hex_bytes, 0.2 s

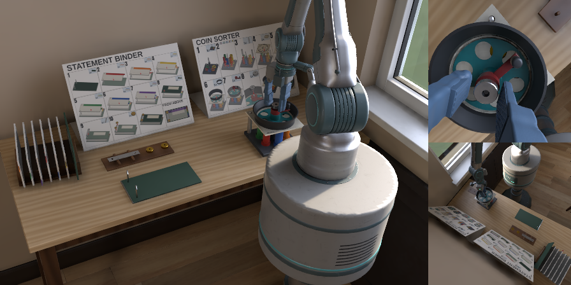R 252 922 1467, 0 100 -1, 81 0 -59, 36. Base. Camera 1076, 2 59 81, 100 -3 0

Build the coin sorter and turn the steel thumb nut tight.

8367E780380080C410A7D800800800
